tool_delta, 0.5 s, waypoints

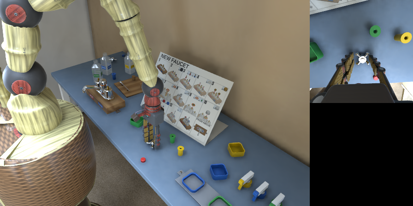R -10 782 799, -1 100 0, 58 0 -81, 50. Base. Camera 809, 0 59 81, 100 0 0

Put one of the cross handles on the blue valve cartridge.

R500500500499501500481 B500500500
